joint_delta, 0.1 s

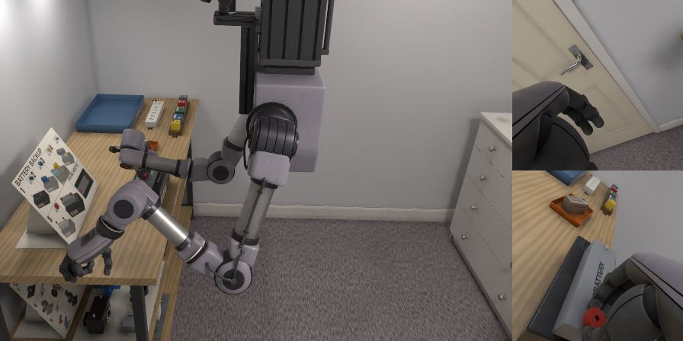R joints 19 -5 82 -42 -105 92, 484 -343 149, 1 0 -100, -17 -99 -1, 16, tips 15 32 123, 22 64 125, 5 62 124, -12 43 56, -28 40 50. L joints 10 16 126 5 -100 20, 470 349 281, 0 0 -100, -96 -26 0, 60, tips 15 -9 124, 24 -84 125, 5 -84 125, -11 -40 66, -27 -37 59. Torso joints 789. Base. Camera 110 1257 1099, -3 -87 -50, -100 1 4

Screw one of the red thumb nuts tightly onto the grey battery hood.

R537505448518437603501t500499500i500501500m500501500r500499501l500499501 L500501500502499501501t500500500i500500500m500500500r500500500l500500500 B500500500
